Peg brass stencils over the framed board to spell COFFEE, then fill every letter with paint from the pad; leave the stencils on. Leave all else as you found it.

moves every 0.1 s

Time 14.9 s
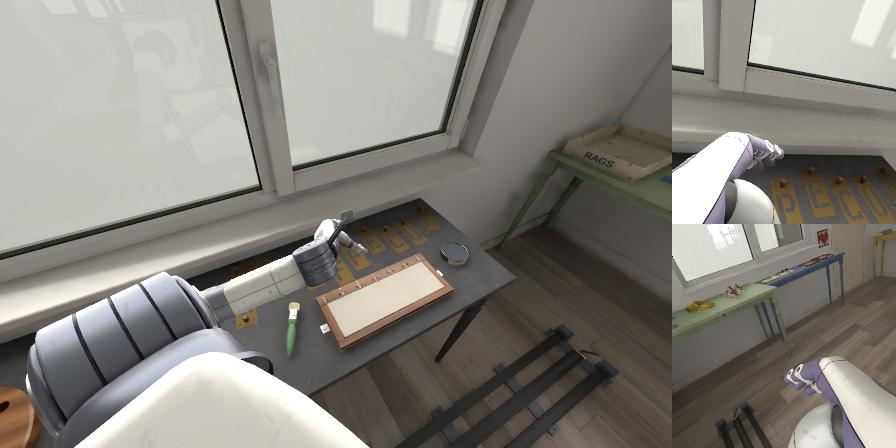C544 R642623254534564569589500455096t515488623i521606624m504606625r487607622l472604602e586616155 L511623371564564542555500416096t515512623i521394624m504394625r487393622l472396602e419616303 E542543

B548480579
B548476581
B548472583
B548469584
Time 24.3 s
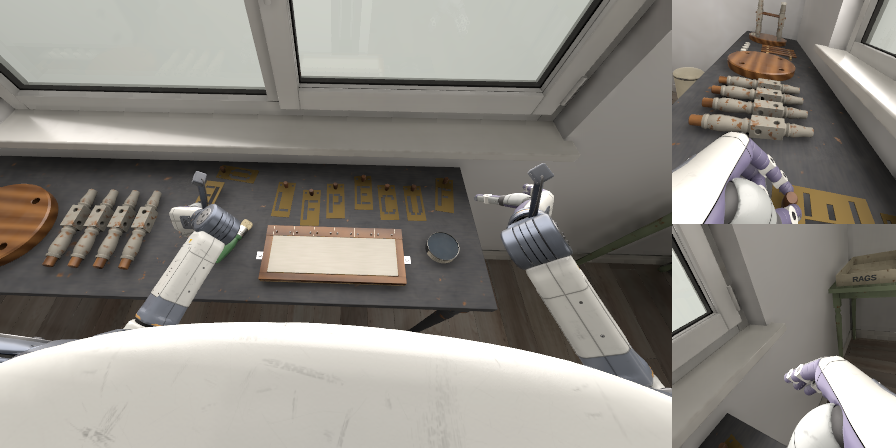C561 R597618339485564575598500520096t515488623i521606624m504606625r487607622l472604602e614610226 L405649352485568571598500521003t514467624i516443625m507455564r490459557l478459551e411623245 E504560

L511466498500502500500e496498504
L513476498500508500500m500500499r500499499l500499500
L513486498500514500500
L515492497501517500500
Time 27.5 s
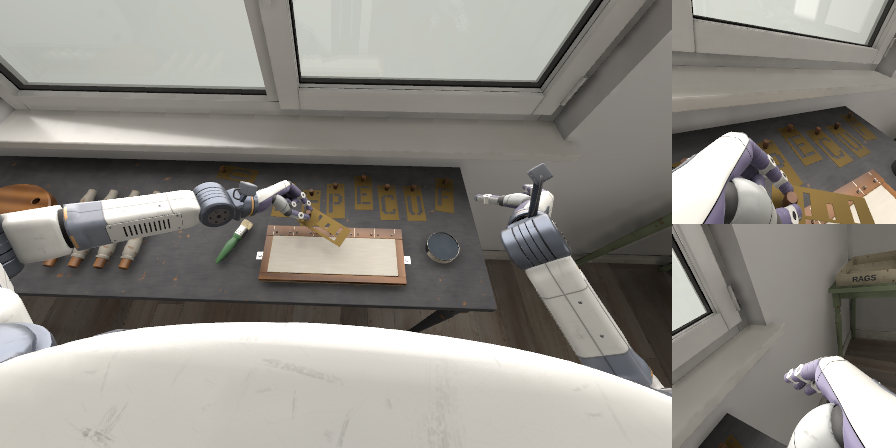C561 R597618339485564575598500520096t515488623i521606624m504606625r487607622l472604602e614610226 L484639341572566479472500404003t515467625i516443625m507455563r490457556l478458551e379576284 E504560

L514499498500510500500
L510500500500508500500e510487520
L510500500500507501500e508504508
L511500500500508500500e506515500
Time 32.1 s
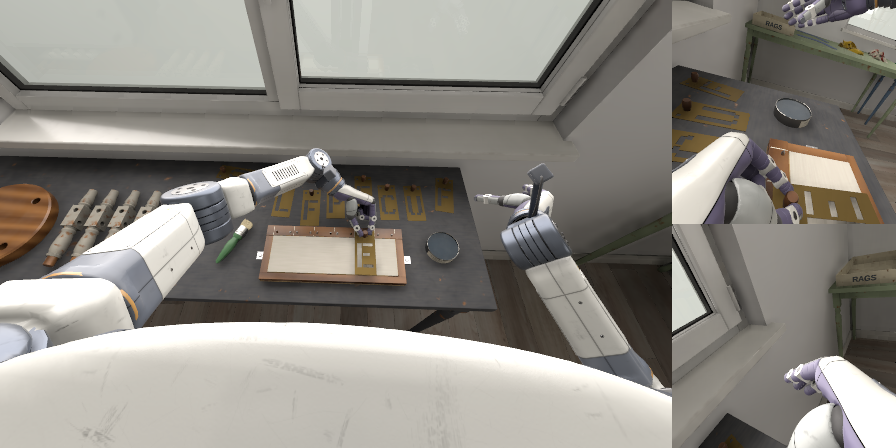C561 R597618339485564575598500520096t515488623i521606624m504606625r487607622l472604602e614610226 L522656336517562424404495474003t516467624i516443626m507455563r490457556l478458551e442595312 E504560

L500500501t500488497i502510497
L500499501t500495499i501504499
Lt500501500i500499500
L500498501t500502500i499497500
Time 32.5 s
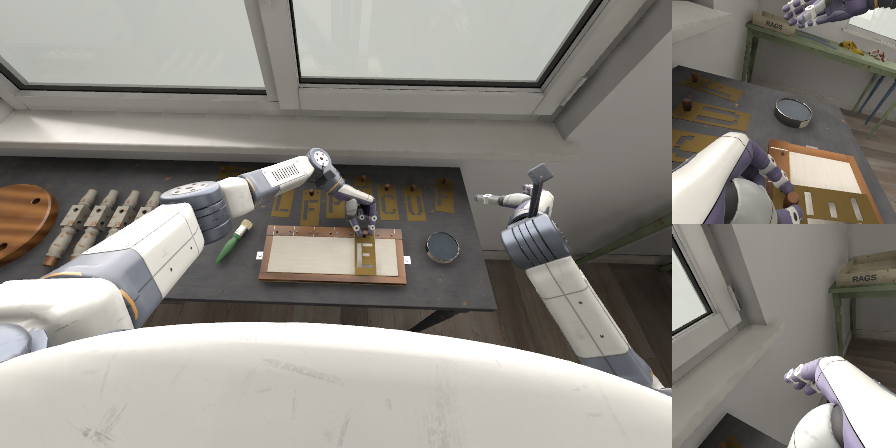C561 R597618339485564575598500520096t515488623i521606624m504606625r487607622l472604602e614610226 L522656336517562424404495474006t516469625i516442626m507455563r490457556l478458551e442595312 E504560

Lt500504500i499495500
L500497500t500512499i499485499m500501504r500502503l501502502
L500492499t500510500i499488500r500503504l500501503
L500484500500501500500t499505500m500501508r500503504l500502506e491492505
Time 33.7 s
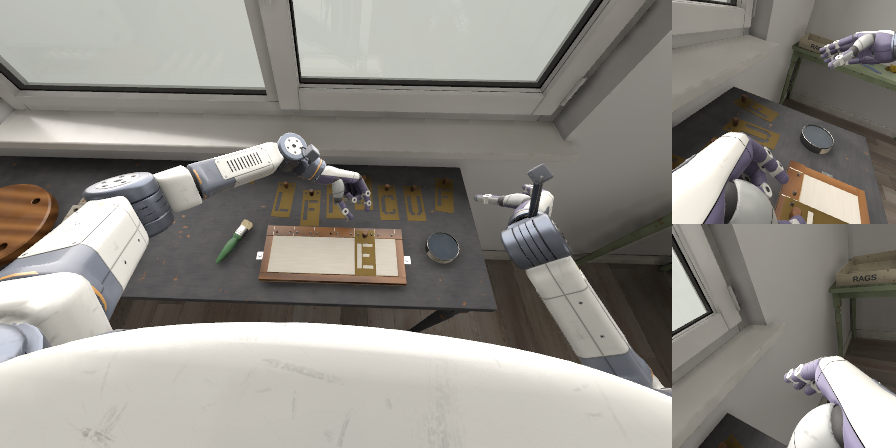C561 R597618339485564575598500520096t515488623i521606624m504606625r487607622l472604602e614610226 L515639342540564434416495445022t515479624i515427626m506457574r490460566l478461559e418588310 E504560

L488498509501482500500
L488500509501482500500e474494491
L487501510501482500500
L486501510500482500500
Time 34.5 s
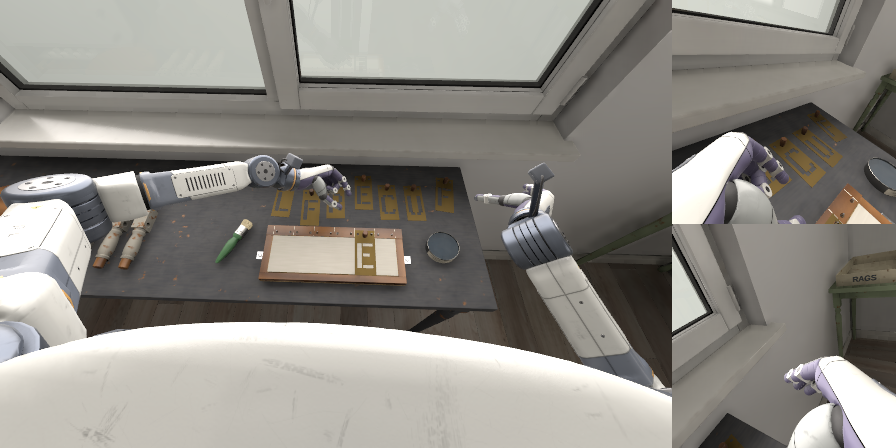C561 R597618339485564575598500520096t515488623i521606624m504606625r487607622l472604602e614610226 L506639352567565465456497410022t515479624i515427626m506457574r490460566l478461559e399581303 E504560

L489502509501484501500e494468511
L493500505500489500500e497476508
L497498501499493499500e495504494
L495499503500491499500
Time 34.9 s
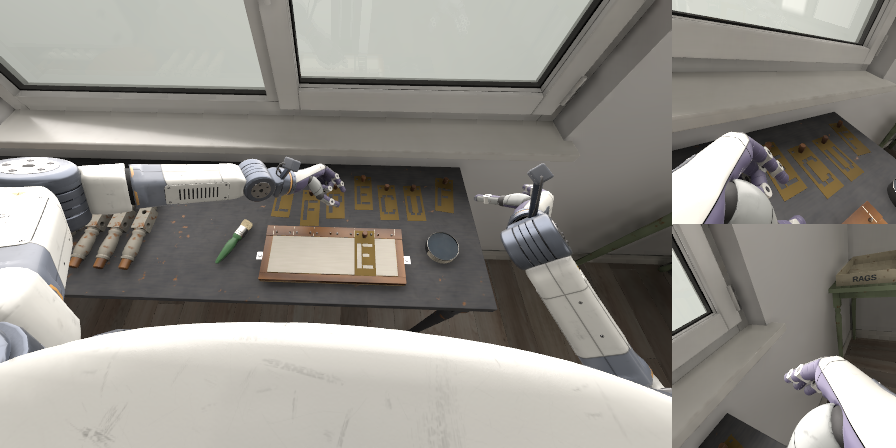C561 R597618339485564575598500520096t515488623i521606624m504606625r487607622l472604602e613610226 L503639353572565476470497405022t515479624i515427626m506457574r490460566l478461559e396574305 E504560

L490502507500487500500
L487501510501483501500
L486501511501481501500
L487501511501481501500
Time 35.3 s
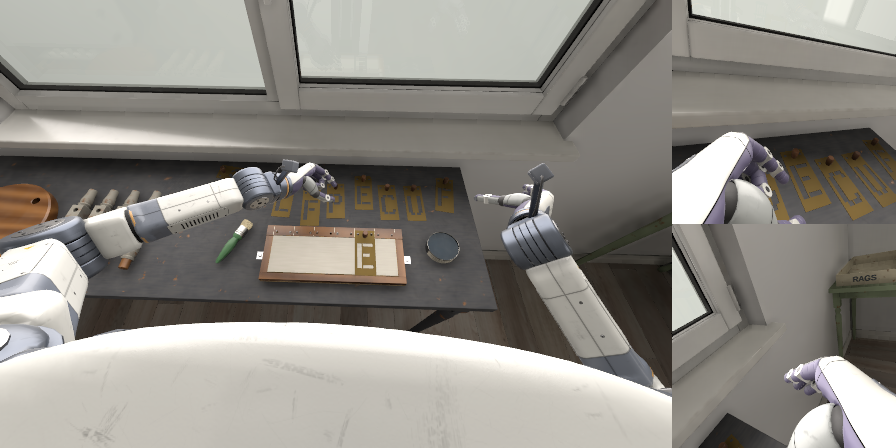C561 R597618339485564575598500520096t515488623i521606624m504606625r487607622l472604602e614610226 L498639358575566494494498400022t515479624i515427626m506457574r490460566l478461559e394592291 E504560

L488501510501482501500
L489501510501481501500
L489501510501481501500
L490501509500482501500
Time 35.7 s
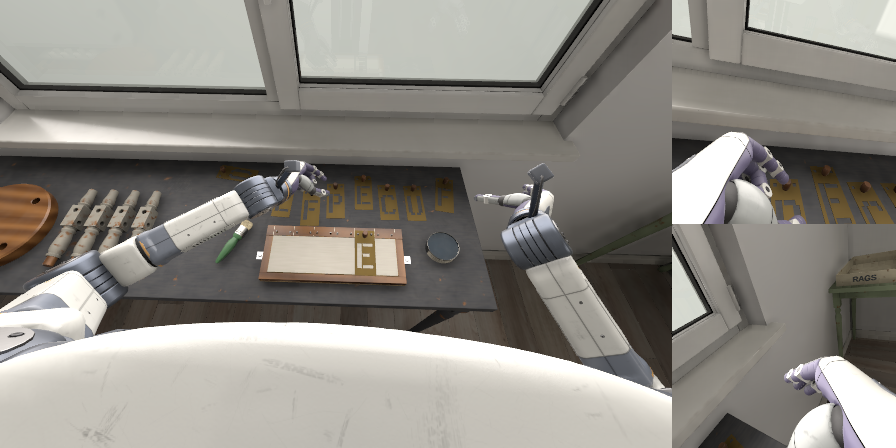C561 R597618339485564575598500520096t515488623i521606624m504606625r487607622l472604602e614610226 L493640363573567515521499402022t515479624i515427626m506457574r490460566l478461559e397604281 E504560

L490502509500482501500
L491503509501481501500
L492504508501482501500e519518489
L492505507500482501500e520516492
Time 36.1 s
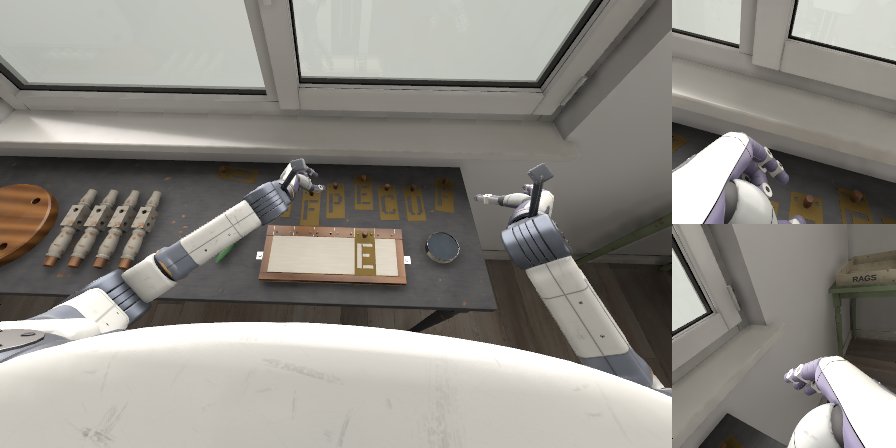C561 R597618339485564575598500520096t515488623i521606624m504606625r487607622l472604602e614610226 L488641368565568534546499411022t515479624i515427626m506457574r490460566l478461559e405612275 E504560

L493506507500482501500e522517493
L493509507500483501500e523516493
L490519510500489501500e515510495
L486528513500495500500e506503497
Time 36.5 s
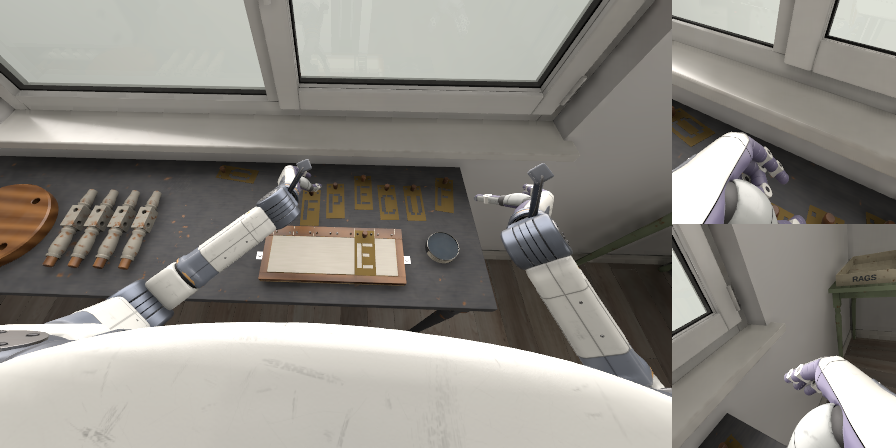C561 R597618339485564575598500520096t515488623i521606624m504606625r487607622l472604602e613610226 L484647372557569546563500422022t515479624i515427626m506457574r490460566l478461559e412618273 E504560

L488528511e502501498
L493520506e502502499
L498510502e501502499
L500503500
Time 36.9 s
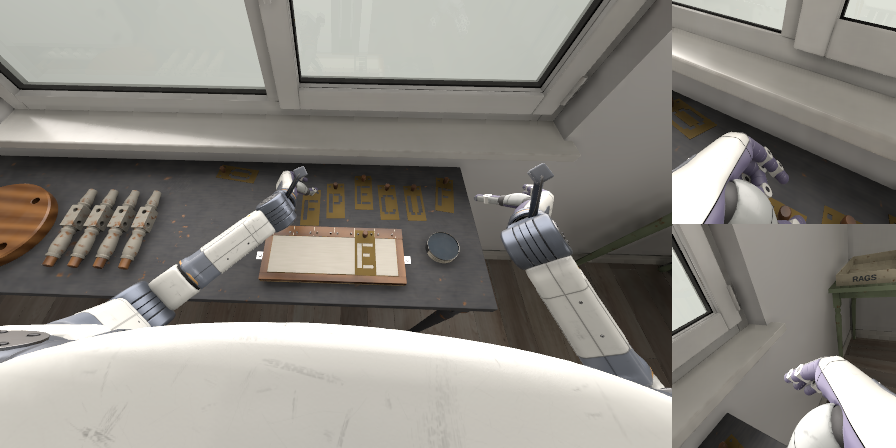C561 R597618339485564575598500520096t515488623i521606624m504606625r487607622l472604602e614610226 L481654374557568546563500423022t515479624i515427626m506457574r490460566l478461559e413618272 E504560

hold
hold
L500506499t500495500i500507500
L500511499
L500514499t500495500i500507499
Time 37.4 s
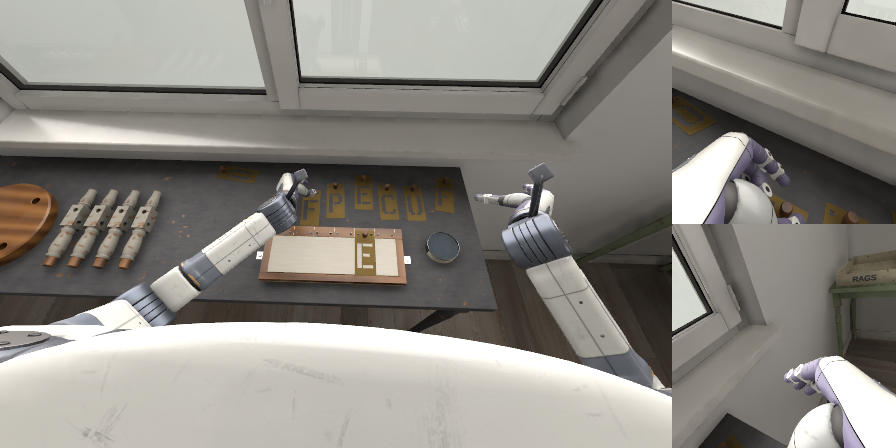C561 R597618339485564575598500520096t515488623i521606624m504606625r487607622l472604602e614610226 L481656374557568546563500423016t515475624i515432626m506457574r490460566l478461559e414619271 E504560

L500513499t500496500i500507499
L500512499t500496500i500506500
L500511500t500496500
Lt500496500i501505500
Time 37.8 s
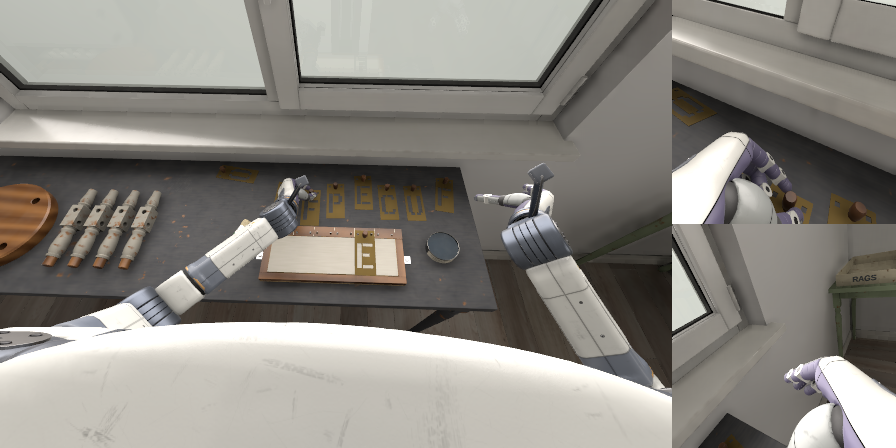C561 R597618339485564575598500520096t515488623i521606624m504606625r487607622l472604602e614610226 L481662374557568546563500422008t515470624i515439626m506457574r490460566l478461559e416620270 E504560

L500502500t500495500i501506500
Lt500495500i501506500
Lt500497499i500504499
Lt500492497i501508496m500500498r500500498l501500499
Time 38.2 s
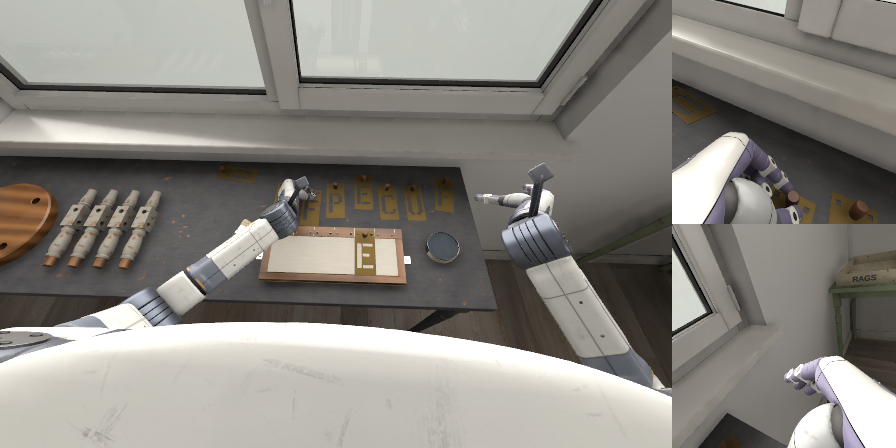C561 R597618339485564575598500520096t515488623i521606624m504606625r487607622l472604602e614610226 L481662374557568546563500423004t515468625i516442627m506457574r490460566l478461559e416620270 E504560

Lt501487495i502512494m500500497r500500497l501500497
Li502512495m500500497r500500497
Lt501487496m500500497r500500497l501500497
Lm500500497r500500497
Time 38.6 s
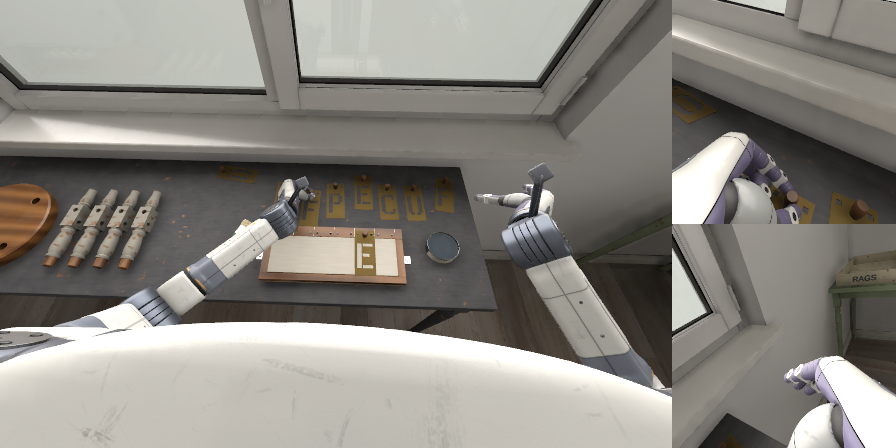C561 R597618339485564575598500520096t515488623i521606624m504606625r487607622l472604602e614610226 L481662374557568546563500423003t515467624i516443625m506457571r490460562l479461556e416620270 E504560

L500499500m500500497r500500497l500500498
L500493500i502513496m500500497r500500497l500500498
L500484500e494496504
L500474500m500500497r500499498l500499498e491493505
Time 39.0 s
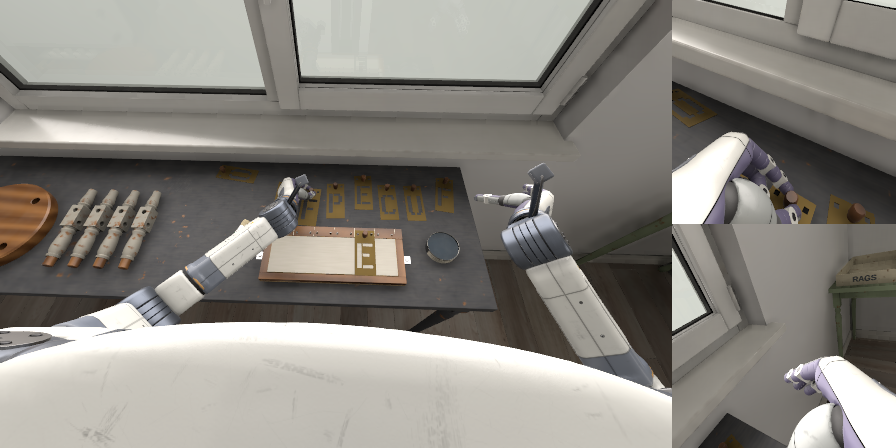C561 R597618339485564575598500520096t515488623i521606624m504606625r487607622l472604602e614610226 L481659374557568546563500423003t514467624i516443625m506456567r490460559l479460554e415620270 E504560

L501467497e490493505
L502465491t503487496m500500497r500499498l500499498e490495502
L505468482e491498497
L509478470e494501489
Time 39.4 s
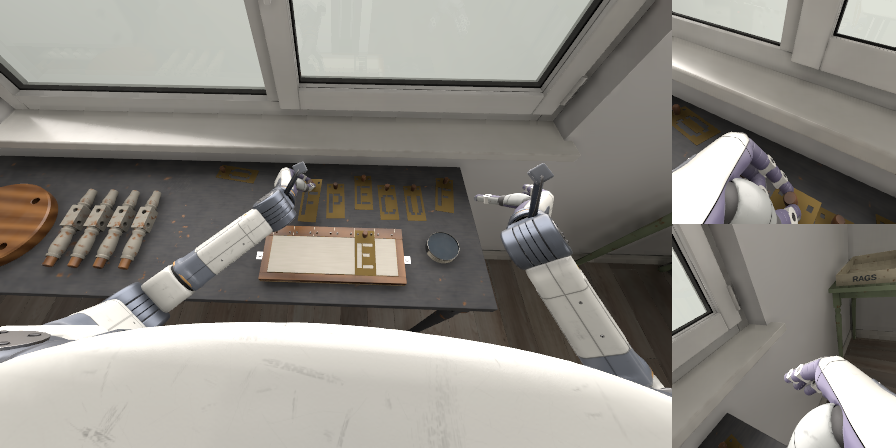C561 R597618339485564575598500520096t515488623i521606624m504606625r487607622l472604602e614610226 L482645370557568546563500423003t514467624i516443626m506456564r491459557l479459552e411618271 E504560

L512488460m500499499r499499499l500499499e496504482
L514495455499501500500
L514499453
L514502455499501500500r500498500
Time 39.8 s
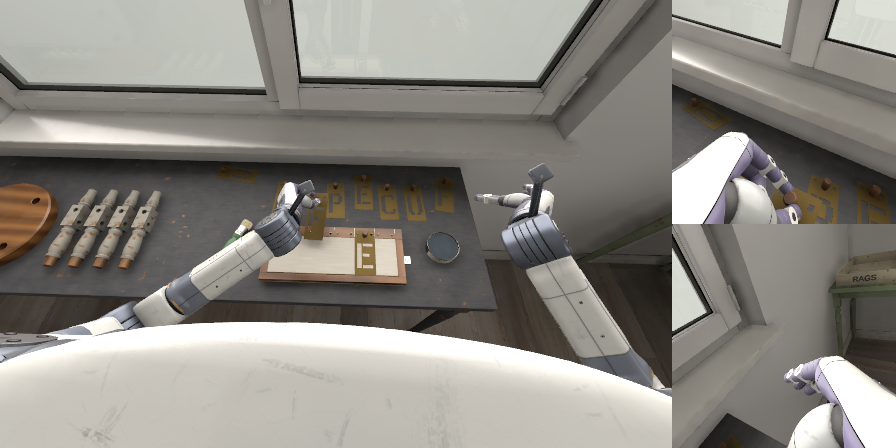C561 R597618339485564575598500520096t515488623i521606624m504606625r487607622l472604602e614610226 L488642352557569545563499422003t514467624i516443626m506455563r490458556l478458551e410620261 E504560

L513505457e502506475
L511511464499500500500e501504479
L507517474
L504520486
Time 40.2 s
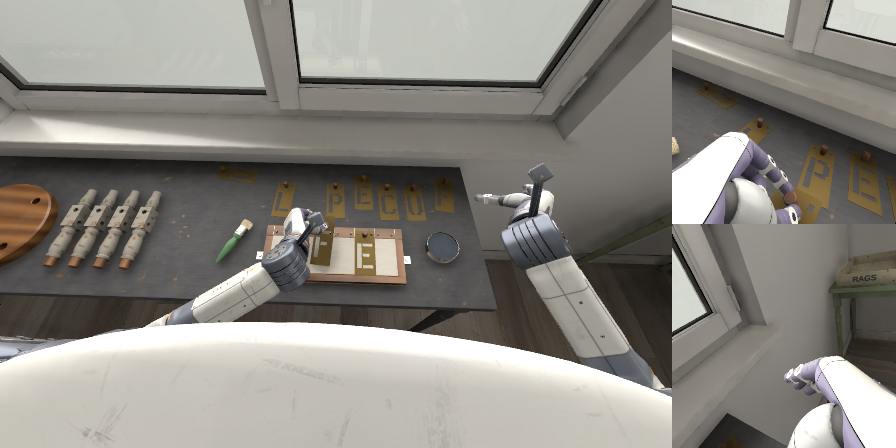C561 R597618339485564575598500520096t515488623i521606624m504606625r487607622l472604602e614610226 L492646336557569544563499422003t515467624i516443626m506455563r490457556l478458551e411622252 E504560

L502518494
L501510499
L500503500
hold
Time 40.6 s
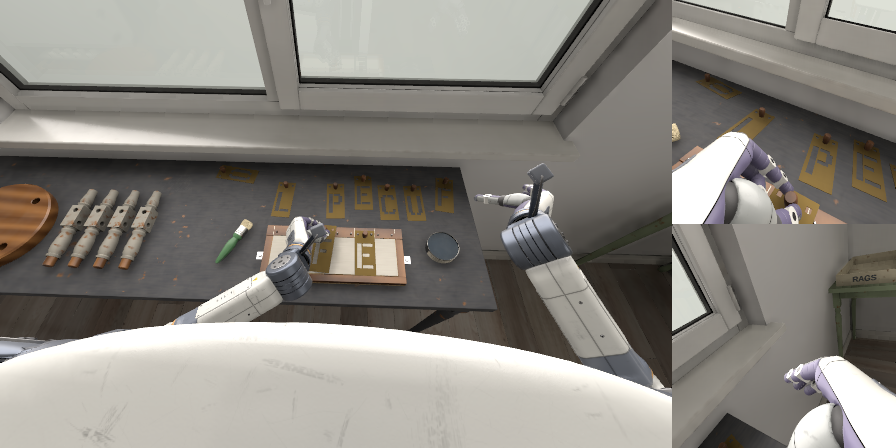C561 R597618339485564575598500520096t515488623i521606624m504606625r487607622l472604602e614610226 L493651335557570544563498422003t515467624i516443626m506455563r490457556l478458551e411623250 E504560

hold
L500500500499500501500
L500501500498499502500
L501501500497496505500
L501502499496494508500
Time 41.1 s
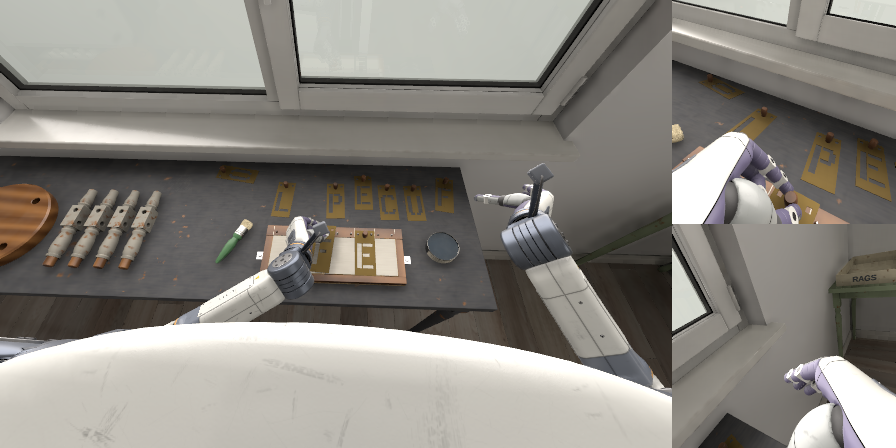C561 R597618339485564575598500520096t515488623i521606624m504606625r487607622l472604602e614610226 L493652335553573544564499424003t515467624i516443626m506455563r490457556l478458551e413624250 E504560

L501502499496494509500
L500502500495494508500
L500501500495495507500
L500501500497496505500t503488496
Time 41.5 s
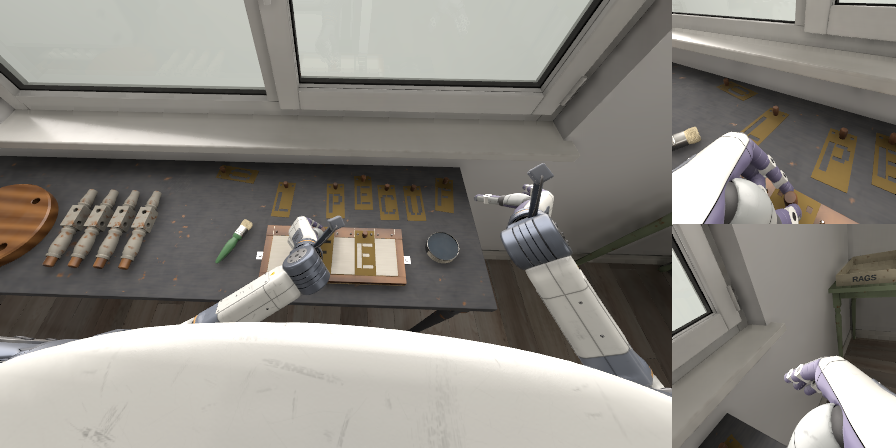C561 R597618339485564575598500520096t515488623i521606624m504606625r487607622l472604602e614610226 L492653335541581542571501429003t515467624i516443626m506455563r490457556l478458551e421626252 E504560

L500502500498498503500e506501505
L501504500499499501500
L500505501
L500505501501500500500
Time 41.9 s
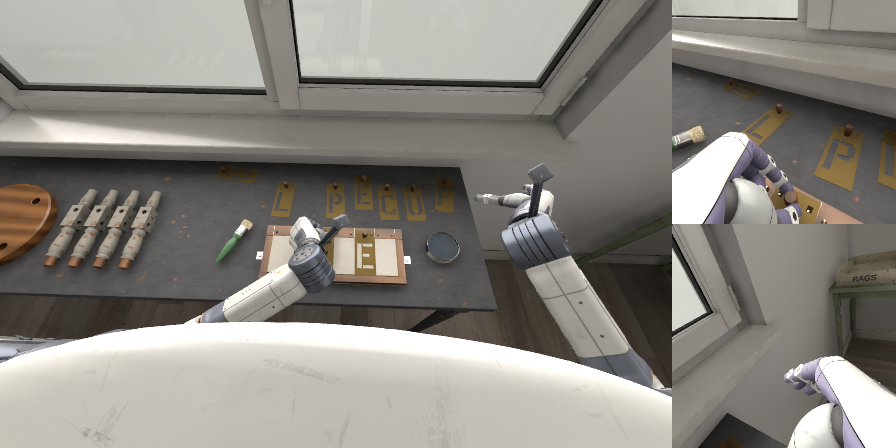C561 R597618339485564575598500520096t515488623i521606624m504606625r487607622l472604602e614610226 L492654335538583542572502431003t516467624i516443626m506455563r490457556l478458551e423627253 E504560

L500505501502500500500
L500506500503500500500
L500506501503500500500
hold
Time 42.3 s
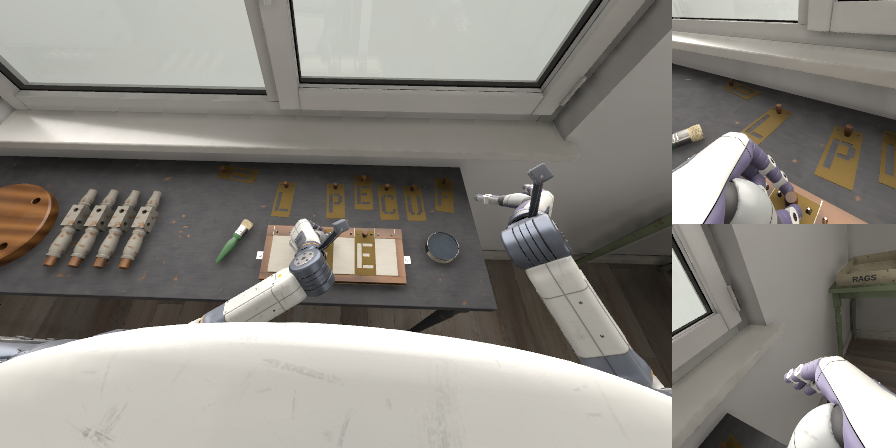C561 R597618339485564575598500520096t515488623i521606624m504606625r487607622l472604602e614610226 L492656335538581544572505431004t516468624i516444625m506455563r490457556l478458551e422627252 E504560

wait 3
L500500501t501494499i501506498
Lt500499500i500500501
L500499501t500502500i500498500
Lt500504500i499496500
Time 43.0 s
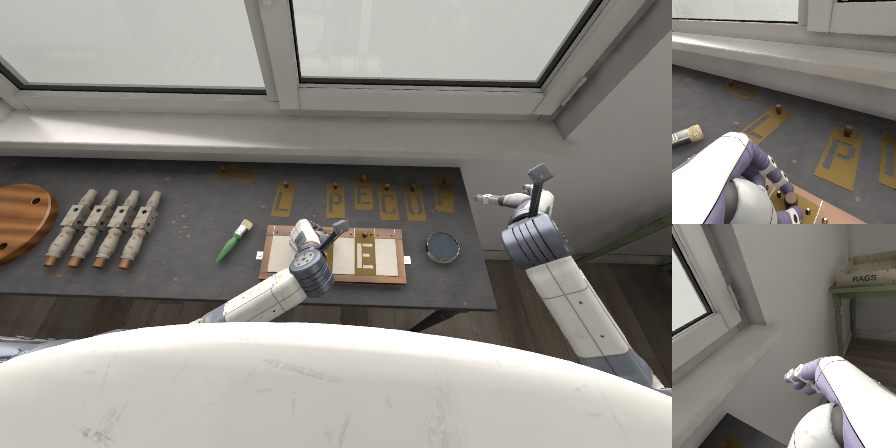C561 R597618339485564575598500520096t515488623i521606624m504606625r487607622l472604602e614610226 L492656335537581545572505431007t515470624i516442626m506455563r490457556l478458551e422627252 E504560

L500498501t500510500i499487499m500500502r500501502l500501501
L500497500t500512500i499486499m500500504r500500504l501503503
L500491500t500505500i500490500m500501504r500501504l501502505
L498485501m500501507r500501503
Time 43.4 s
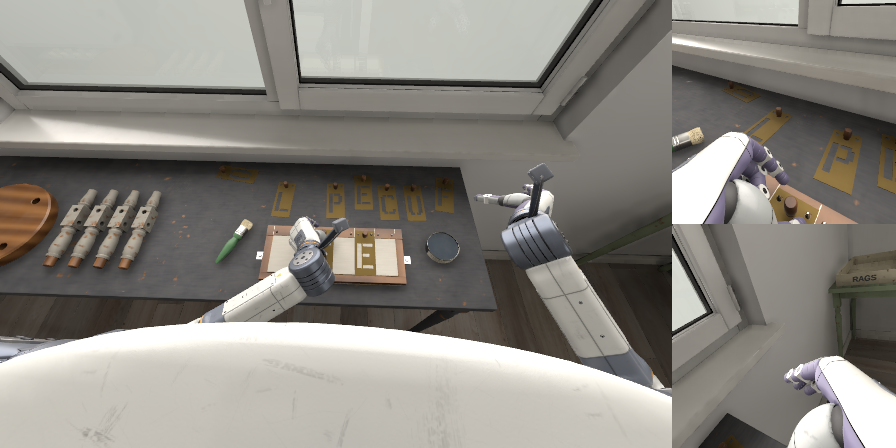C561 R597618339485564575598500520096t515488623i521606624m504606625r487607622l472604602e614610226 L492653335537581545572505431023t515480624i515428625m506456567r490458560l479461555e422627252 E504560

L490476506500498500500m500501507r500503504l500500502e494497508
L480472513501496499500r500502505l500500503
L470478522501492498500r500501503
L462490528501490498500m500500501r500500502l500500503
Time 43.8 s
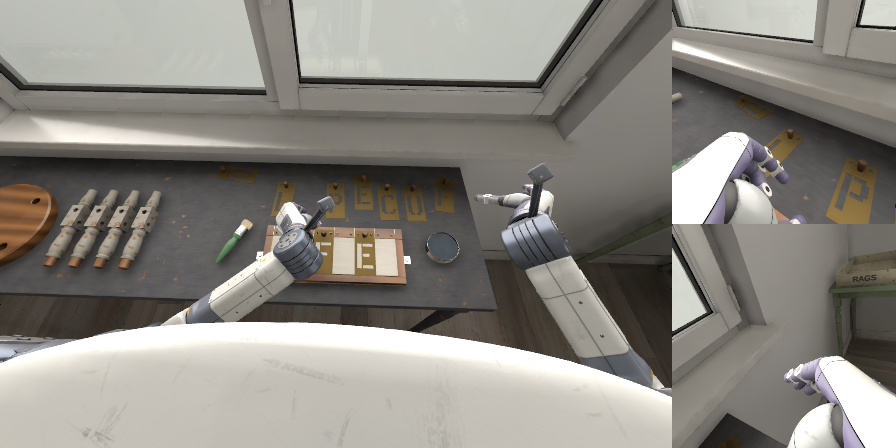C561 R597618339485564575598500520096t515488623i521606624m504606625r487607622l472604602e614610226 L483644342535580549578504437022t516479624i515428626m506457573r490460565l479461558e419625255 E504560

L459498530502489497500r500500501e486494507
L457501530503488498500e486494507
L458502530502488498500e489494507
L458502530502489498500e491494507
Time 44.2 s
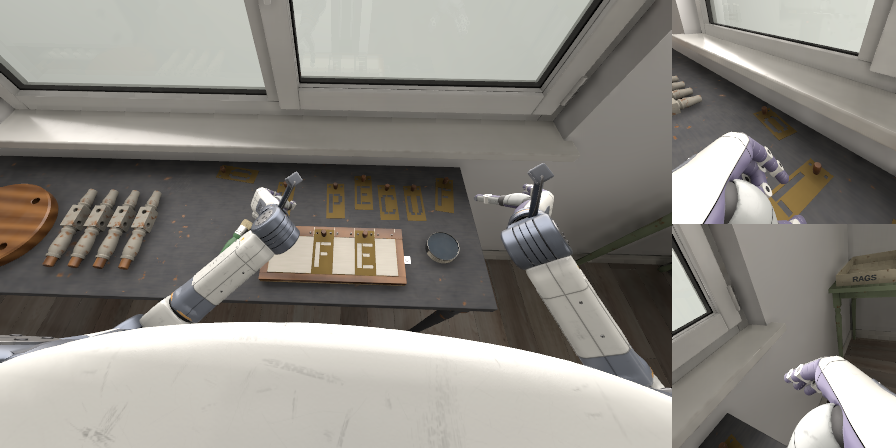C561 R597618339485564575598500520096t515488623i521606624m504606625r487607622l472604602e614610226 L464644355529577556587503451022t516479624i515428626m506457574r490460566l478461559e414623258 E504560

L459502530502489498500e492495508
L458502530503489498500e494495509
L459501530503489498500e496495510
L459501529502489499500e497496512
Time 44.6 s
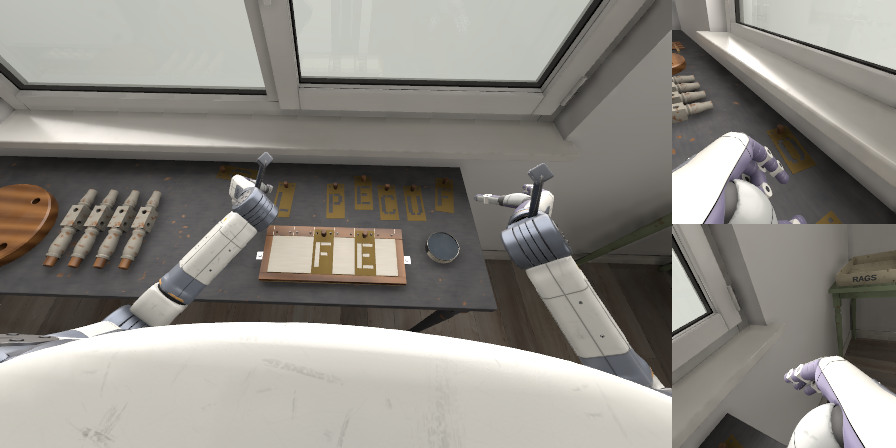C561 R597618339485564575598500520096t515488623i521606624m504606625r487607622l472604602e614610226 L446645368522574563594502465022t516479624i515428626m506457574r490460566l478461559e411621262 E504560

L459502529502489499500e499496514
L459501530503488499500e500495515
L458501530503488499500e501494516
L459502530503489499500e502495517
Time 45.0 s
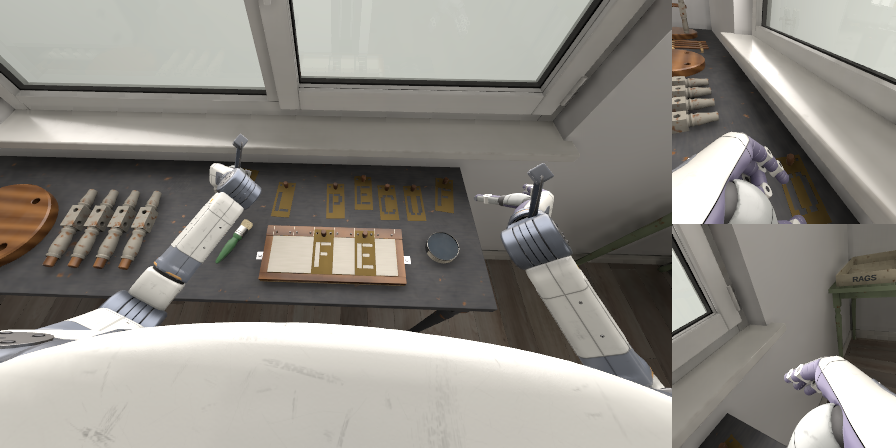C561 R597618339485564575598500520096t515488623i521606624m504606625r487607622l472604602e614610226 L428645381512572569598501482022t516479624i515428626m506457574r490460566l478461559e411618268 E504560

L459503529503489499500e503494519
L460505529503489499500e504494520
L464512526502491499500e506494519
L470518522502493499500e507495517
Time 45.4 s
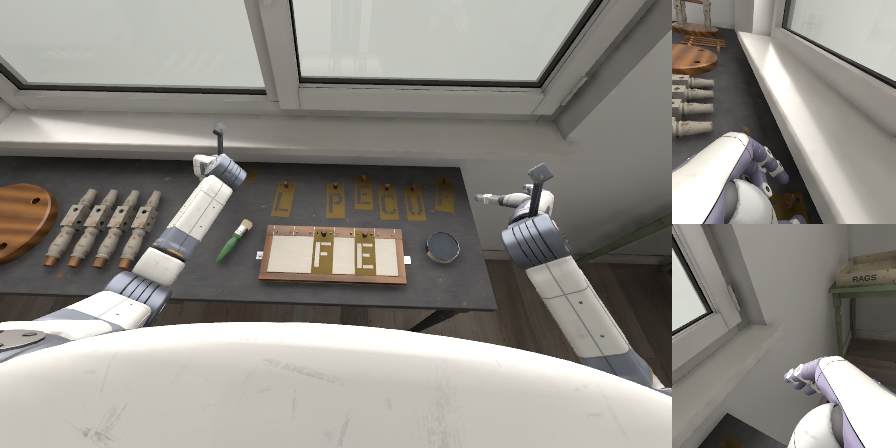C561 R597618339485564575598500520096t515488623i521606624m504606625r487607622l472604602e614610226 L411649393503569572600500496022t516479624i515428626m506457574r490460566l478461559e412616276 E504560

L480519515501496500500
L489517509
L496510504
hold
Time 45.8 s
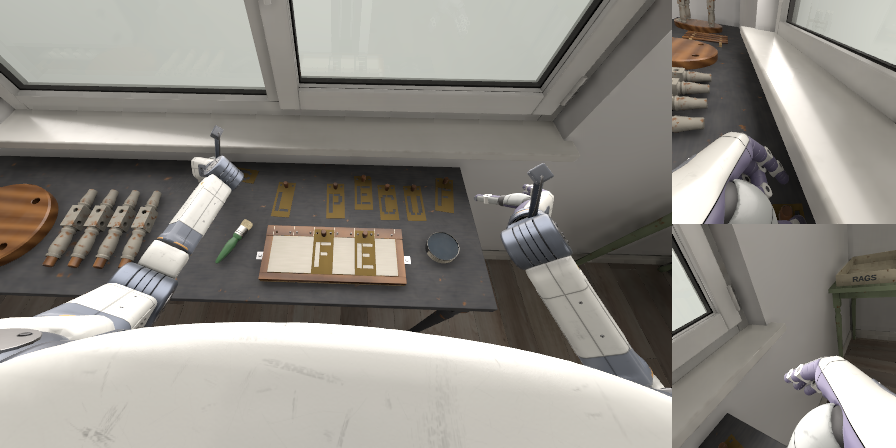C561 R597618339485564575598500520096t515488623i521606624m504606625r487607622l472604602e614610226 L407654396502568573600500498022t516479624i515428626m506457574r490460566l478461559e414615280 E504560

hold
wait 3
L500501499
hold
hold
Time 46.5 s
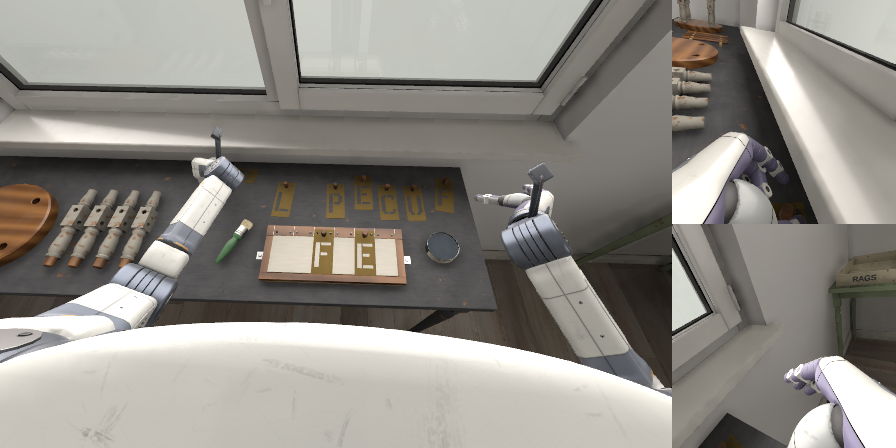C561 R597618339485564575598500520096t515488623i521606624m504606625r487607622l472604602e614610226 L407655396502568573600500498022t516479624i515428626m506457574r490460566l478461559e414615280 E504560

hold
L501508501t500495500i500506500
L501515501
L501518501i500506500
L500516501t499496500i500506500
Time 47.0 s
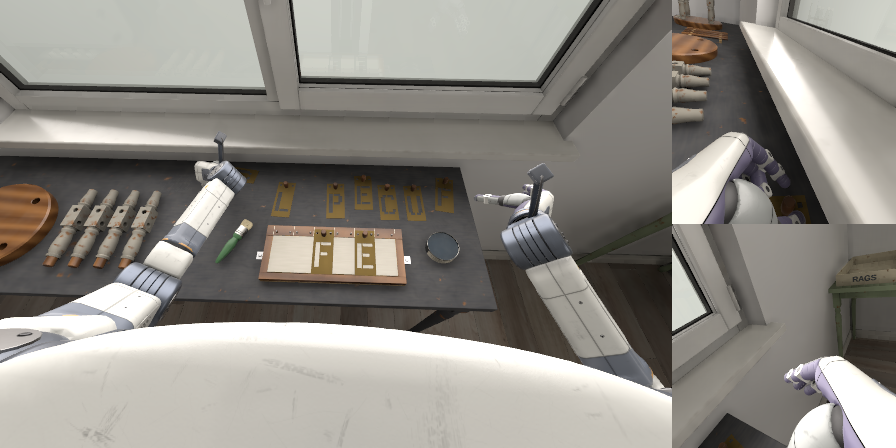C561 R597618339485564575598500520096t515488623i521606624m504606625r487607622l472604602e614610226 L407660396502568573600500498014t516474624i515433626m506457574r490460566l478461559e416615280 E504560

L500510500i500506500
Lt499496500i500507499
Lt500496500i501507500
Lt500496500i500506500
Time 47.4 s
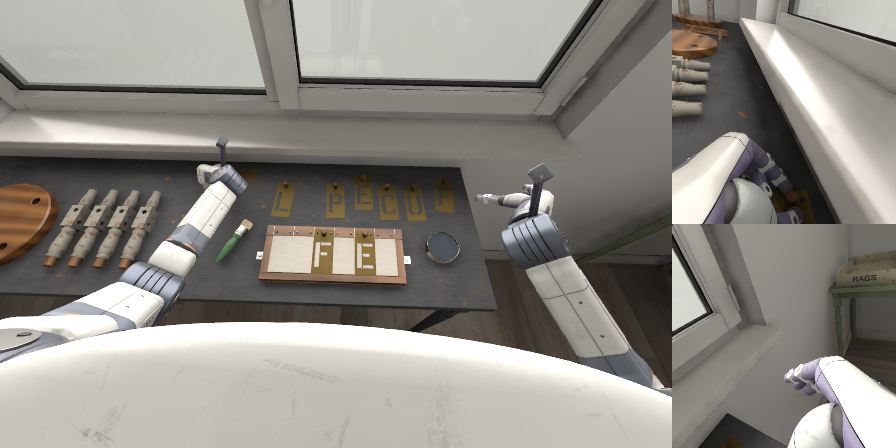C561 R597618339485564575598500520096t515488623i521606624m504606625r487607622l472604602e614610226 L407662396502568573600500498006t515470624i516441626m506457574r490460566l478461559e417616281 E504560

Lt500496500i500506500
Li501504498
Lt501492497i502508496m500500498r500499498l501500499
Lt501487496i502512495m500500497r500500497l501500497
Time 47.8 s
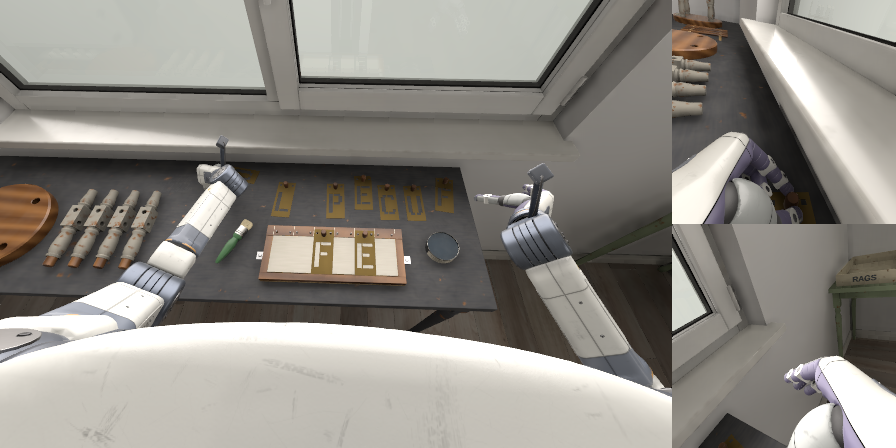C561 R597618339485564575598500520096t515488623i521606624m504606625r487607622l472604602e614610226 L407662396502568573600500498004t515469625i516443626m506457573r490460565l479461559e417616281 E504560

Lt501487496m500500497r500500497
Li502513495m500500497r500500497l501500497
Lm500500497r500500497
L500499500m500500497r500500497l500500498
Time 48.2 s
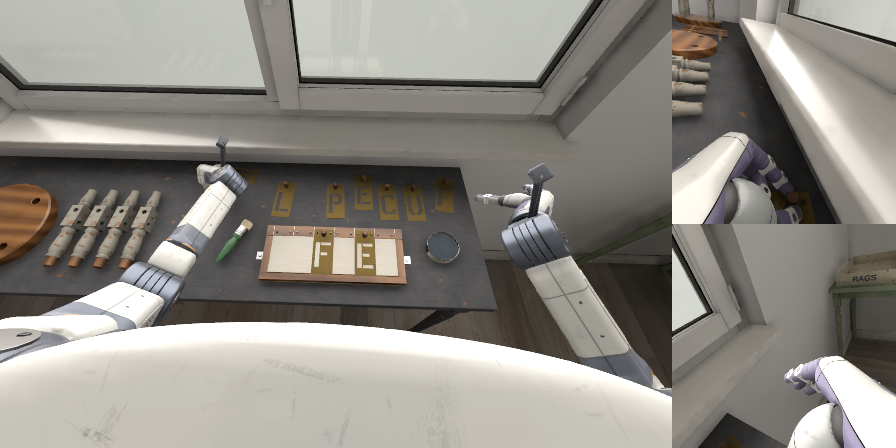C561 R597618339485564575598500520096t515488623i521606624m504606625r487607622l472604602e614610226 L407662396502568573600500498003t515468624i516444625m507456569r490460561l479461555e417616281 E504560

L500492500i502512496m500500497r500500497l500500498
L500484499
L500477494t502487496m500500497r500499498l500499498
L500473488e485499489
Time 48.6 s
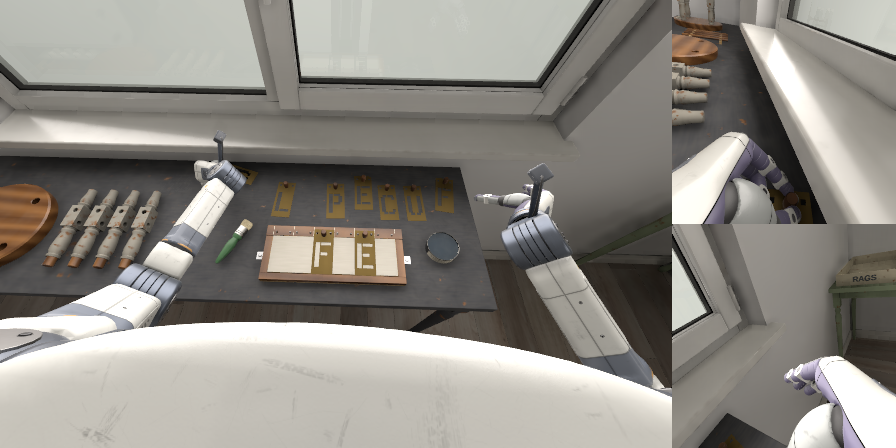C561 R597618339485564575598500520096t515488623i521606624m504606625r487607622l472604602e614610226 L408656395502568573600500498003t514468624i516444625m507456566r491460558l479460553e415616279 E504560

L499468482e482499485
L501467479m500499498r499499499l500499499e482499483
L506471477500503500500
L512479477500508500500
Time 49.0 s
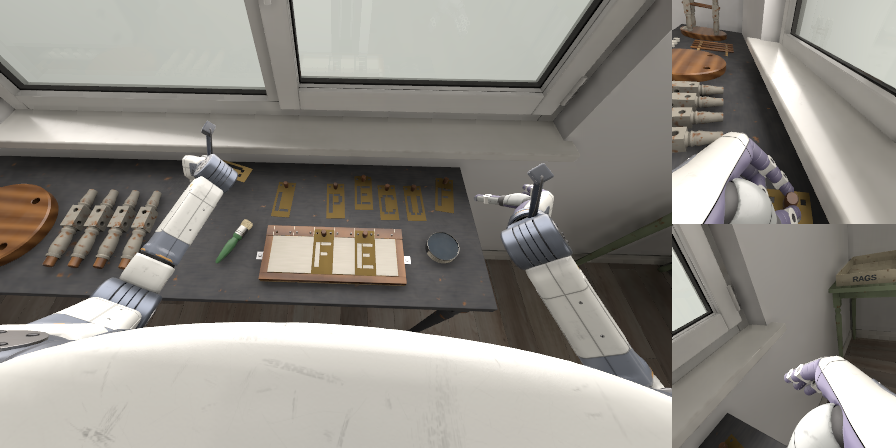C561 R597618339485564575598500520096t515488623i521606624m504606625r487607622l472604602e614610226 L409643387503568573600500496004t514468624i516444625m507455564r490459557l478459552e408615272 E504560

L520487477500513500500t504488496r500499499l500499499
L526492477500517500500
L530496479500518499500e480494478
L530499482500518499500e481493482
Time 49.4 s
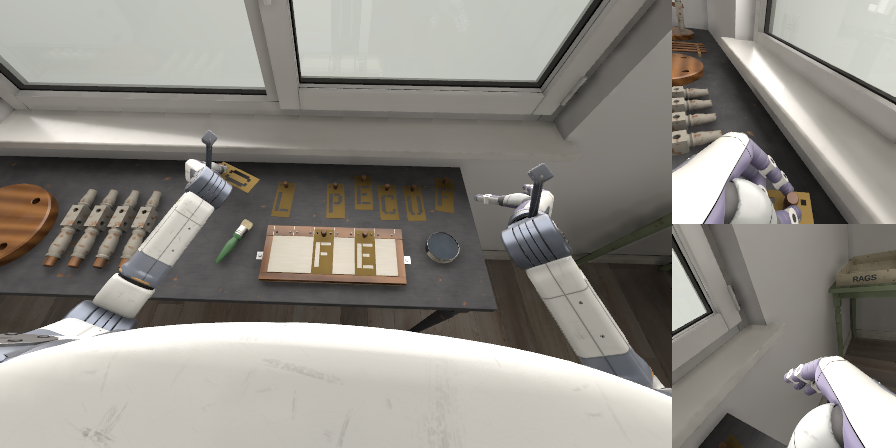C561 R597618339485564575598500520096t515488623i521606624m504606625r487607622l472604602e614610226 L419639377519568571597500475004t514468624i516444625m507455563r490458556l478458551e400614262 E504560

L530500483500519499500e483492484
R500500500 L530501482500519499500e484492485
L530500480500518500500e484490487
L530500479500518500500
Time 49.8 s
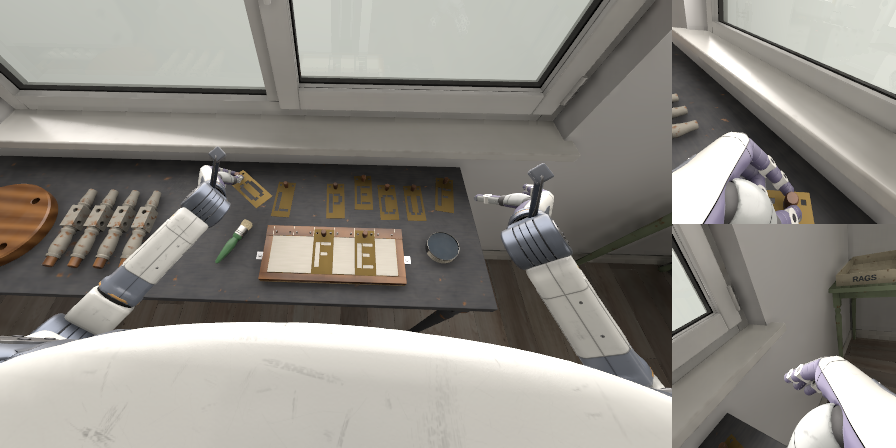C561 R597618339485564575598500520096t515488623i521606624m504606625r487607622l472604602e614610226 L433639369537568563586499450004t515468624i516444625m507455563r490458556l478458551e393611256 E504560

L530500478500519499500
L530500477499519499500
L530500477499519500500
L530500478500518500500e486487497
